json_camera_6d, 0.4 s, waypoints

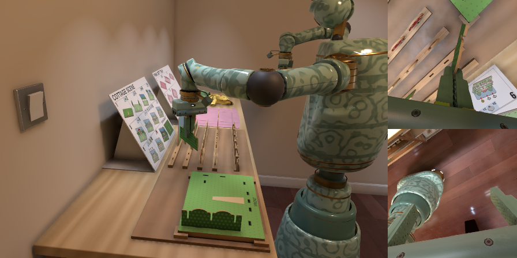R 477 -259 1523, -3 95 32, 39 -28 88, 110. L -18 16 969, -4 95 32, -89 11 -44, 2. Base. Camera 461, 3 -95 -32
{"right": {"position": [0.477, -0.259, 1.523], "rotation": [-0.921, -0.147, 0.361, 0.389, -0.285, 0.876], "gripper": 0.110}, "left": {"position": [-0.018, 0.016, 0.969], "rotation": [0.453, 0.304, -0.838, -0.891, 0.115, -0.440], "gripper": 0.002}, "base": [0.000, 0.000, 0.000]}

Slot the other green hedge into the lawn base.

{"right": {"position": [0.477, -0.259, 1.523], "rotation": [-0.921, -0.147, 0.361, 0.389, -0.285, 0.876], "gripper": 0.110}, "left": {"position": [0.018, 0.033, 0.932], "rotation": [0.785, 0.223, -0.578, -0.619, 0.232, -0.750], "gripper": 0.000}, "base": [0.000, 0.000, 0.000]}
